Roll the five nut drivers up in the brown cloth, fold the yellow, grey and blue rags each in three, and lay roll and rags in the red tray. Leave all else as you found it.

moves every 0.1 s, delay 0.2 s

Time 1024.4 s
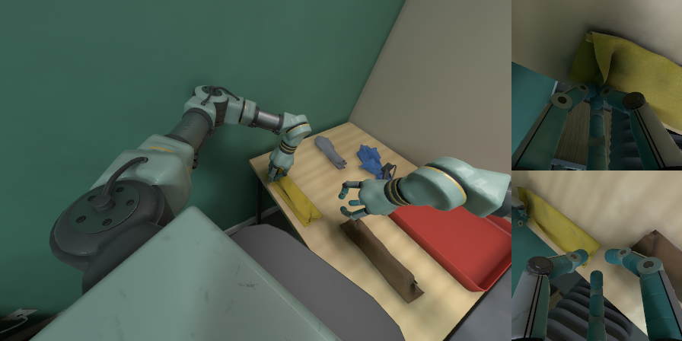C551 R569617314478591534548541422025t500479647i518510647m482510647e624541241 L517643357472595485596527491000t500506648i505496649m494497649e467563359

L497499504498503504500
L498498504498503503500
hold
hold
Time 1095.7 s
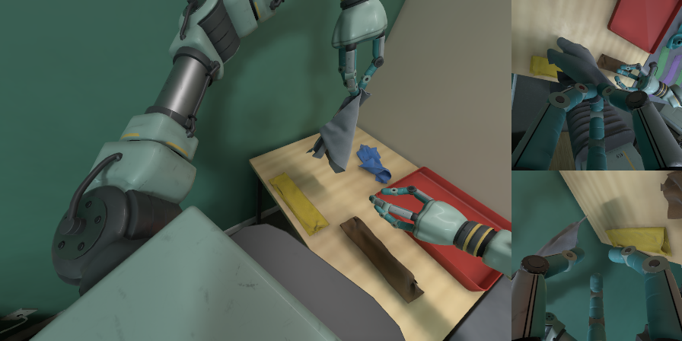C551 R584602307460550577435544438035t500474647i522513647m478513647e635554200 L559547352531593480594466490001t500508648i505496648m492495649e477521353

hold
hold
hold
hold
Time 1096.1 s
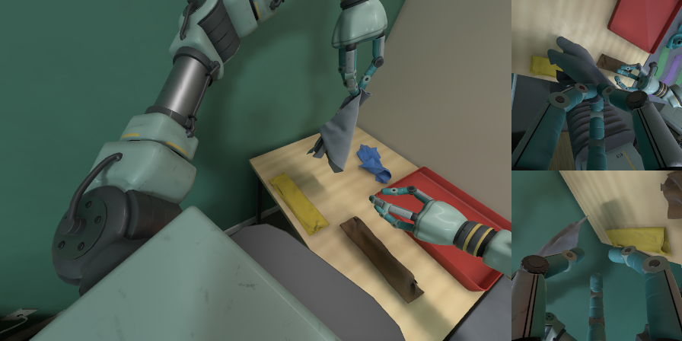C551 R584602307460550577435544438035t500474647i522513647m478513647e635554200 L559547352531593480594466490001t500508648i505496648m492495649e477521353

hold
hold
hold
hold
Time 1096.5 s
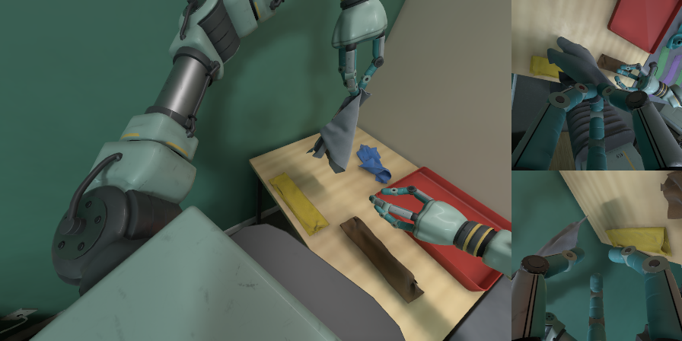C551 R584602307460550577435544438035t500474647i522513647m478513647e635554200 L559547352531593480594466490001t500508648i505496648m492495649e477521353

hold
hold
hold
hold
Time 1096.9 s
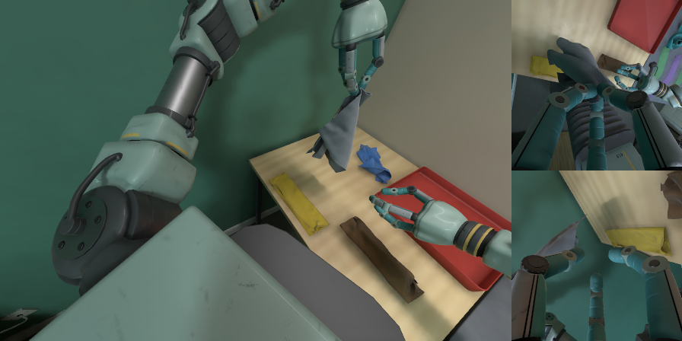C551 R584602307460550577435544438035t500474647i522513647m478513647e635554200 L559547352531593480594466490001t500508648i505496648m492495649e477521353

hold
hold
hold
hold
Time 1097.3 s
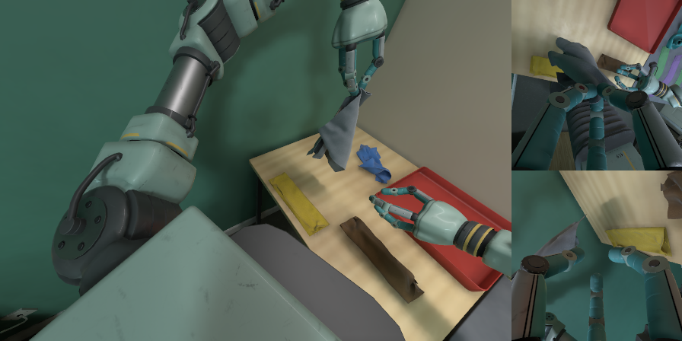C551 R584602307460550577435544438035t500474647i522513647m478513647e635554200 L559547352531593480594466490001t500508648i505496648m492495649e477521353

hold
hold
hold
hold
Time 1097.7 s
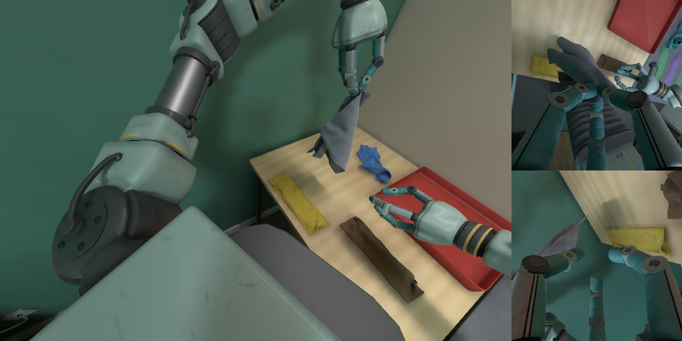C551 R584602307460550577435544438035t500474647i522513647m478513647e635554200 L559547352531593480594466490001t500508648i505496648m492495649e477521353

hold
hold
hold
hold
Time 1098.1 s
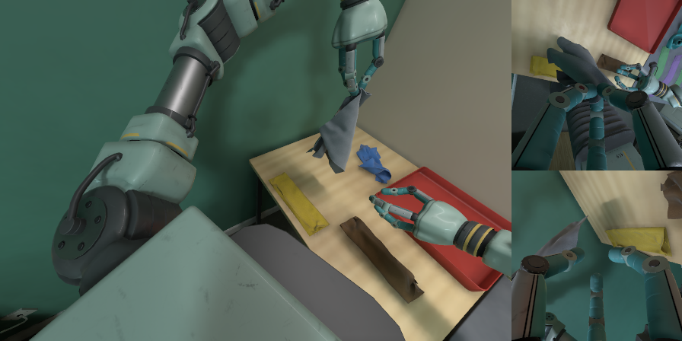C551 R584602307460550577435544438035t500474647i522513647m478513647e635554200 L559547352531593480594466490001t500508648i505496648m492495649e477521353

hold
hold
hold
hold
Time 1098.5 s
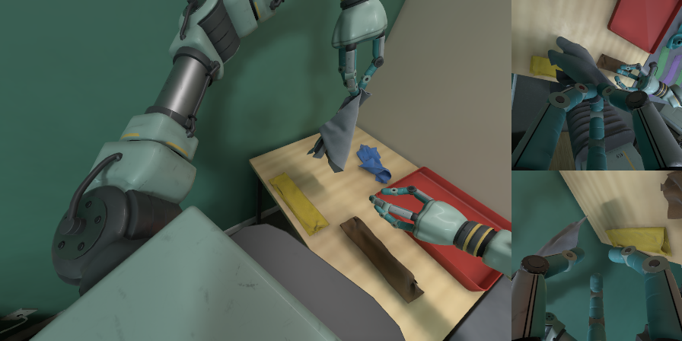C551 R584602307460550577435544438035t500474647i522513647m478513647e635554200 L559547352531593480594466490001t500508648i505496648m492495649e477521353

hold
hold
hold
hold
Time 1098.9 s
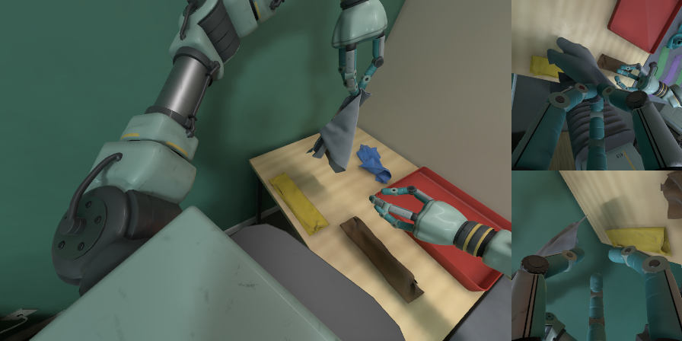C551 R584602307460550577435544438035t500474647i522513647m478513647e635554200 L559547352531593480594466490001t500508648i505496648m492495649e477521353

R498500504t500497500i503502500m497502500
R498502509500499500500
R497504517500498500500
R497506522500497500500
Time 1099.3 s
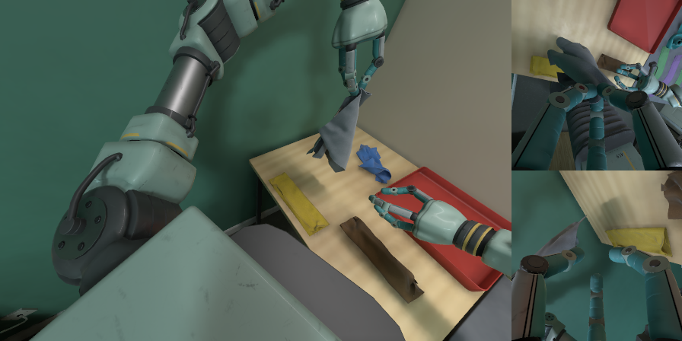C551 R584602308460549577435544438038t500473647i523514647m476514647e635554200 L559547352531593480594466490001t500508648i505496648m492495649e477521353

R497507526501497500500
R498507526501497500500e496499532
R498507526501497500500e495508530
R497507526501497500500e495518525
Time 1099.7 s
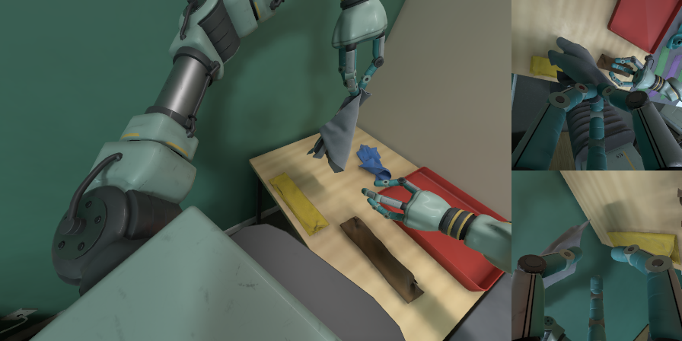C551 R583605316457549576437544436042t500471647i525515647m475515647e634553208 L559547352531593480594466490001t500508648i505496648m492495649e477521353

R497507526501497501500e494525523
R497507526501497501500
R496507525501497501500
R495507523501497500500
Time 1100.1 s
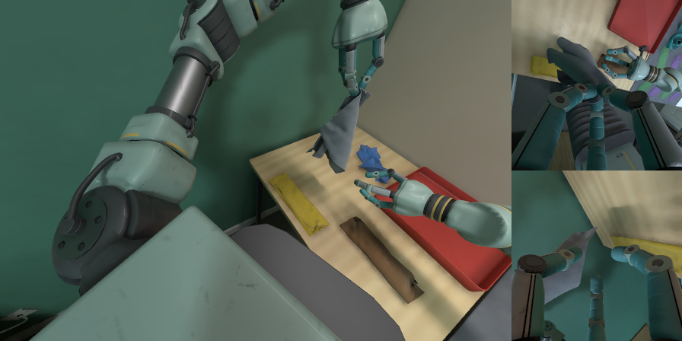C551 R583608326454548574439544434042t500471647i525515647m475515647e633557217 L559547352531593480594466490001t500508648i505496648m492495649e477521353

R494507519
R494506515
R493506512
R493505511500500500500
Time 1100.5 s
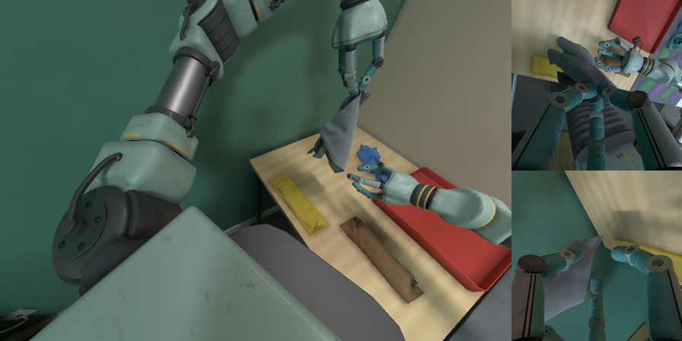C551 R581611334451547573441544432042t500471647i525515647m475515647e630565225 L559547352531593480594466490001t500508648i505496648m492495649e477521353

R492505510
R491505510
R491506510
R491506510
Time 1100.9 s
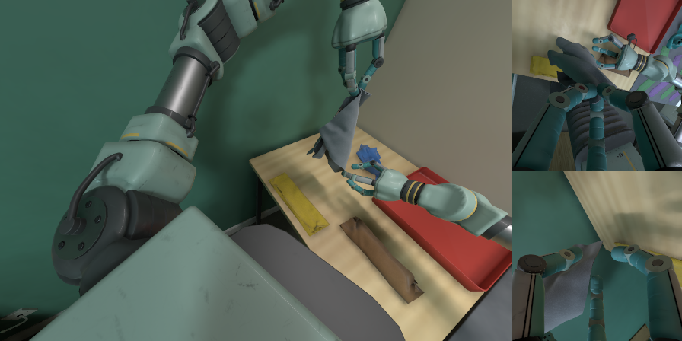C551 R579613339451547573442544432042t500471647i525515647m475515647e628567229 L559547352531593480594466490001t500508648i505496648m492495649e477521353

R492506509
R493504507
R495502504
hold
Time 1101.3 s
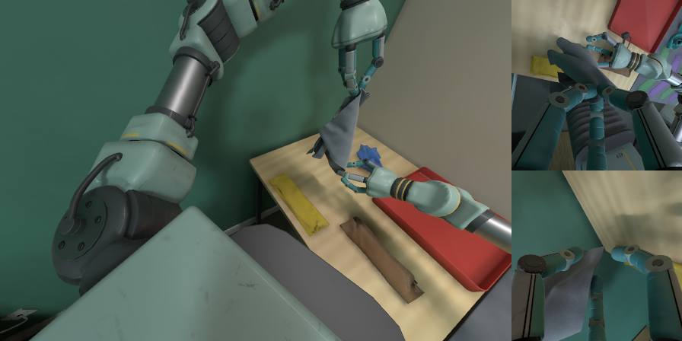C551 R576616343450547573442544432042t500471647i525515647m475515647e626569234 L559547352531593480594466490001t500508648i505496648m492495649e477521353

hold
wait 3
R500498498
hold
R500498498
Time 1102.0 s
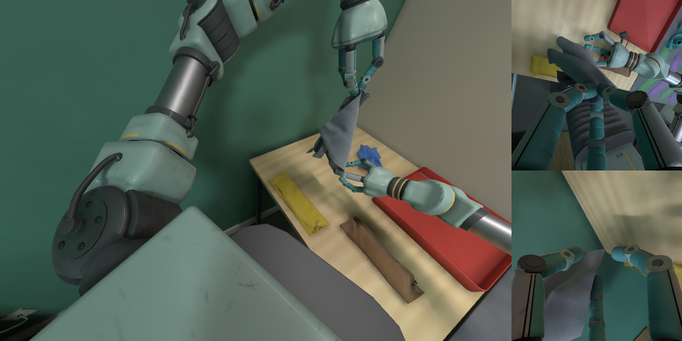C551 R576617344451547573441544432042t500471647i525515647m475515647e625569235 L559547352531593480594466490001t500508648i505496648m492495649e477521353

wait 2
R499498499
R498499500
R496501503
R494502505
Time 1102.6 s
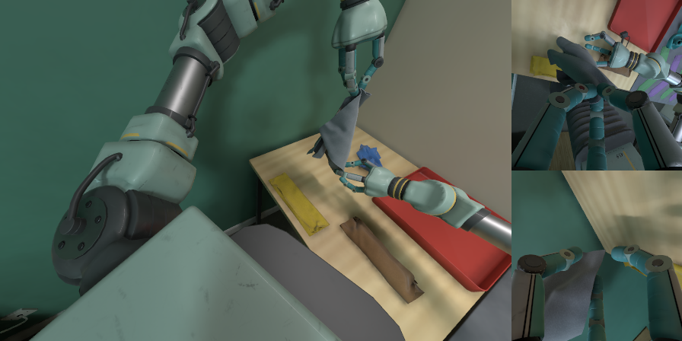C551 R576616343451547573441544432042t500471647i525515647m475515647e625569235 L559547352531593480594466490001t500508648i505496648m492495649e477521353

R493503507
R493503507
R493504506
R494502504
